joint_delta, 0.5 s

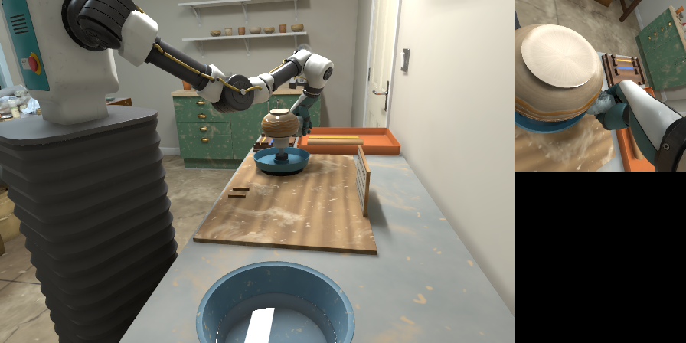R joints 48 18 60 38 -102 -78, 568 -340 122, -1 -22 -98, 28 94 -21, 0, tips 16 46 121, 22 58 125, 4 56 125, -13 51 122, -28 54 109. Torso joints 449. Base. Camera -405 -890 412, 73 58 -36, 60 -80 -5

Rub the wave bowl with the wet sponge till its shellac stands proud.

R528461451475479432500t502521489i498483493m500492496 B500500500
